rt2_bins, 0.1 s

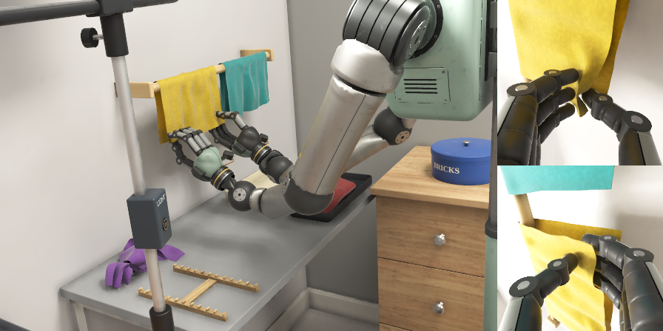R 699 -114 1048, 82 0 58, 58 2 -82, 6, tips 0 -11 145, 23 11 146, 0 12 146, -23 12 146. L 698 74 1042, 82 1 58, 58 1 -82, 6, tips 0 11 145, 23 -10 146, 0 -13 146, -23 -12 146. Base. Camera -245 1092 1393, 55 -78 -31, -83 -55 -9

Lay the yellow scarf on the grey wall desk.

0 128 128 128 128 128 128 255 128 129 128 128 127 128 128 127 128 128 127 128 128 128 128 128 128 128 254 128 127 128 128 129 128 128 129 128 128 129 128 128 128 128
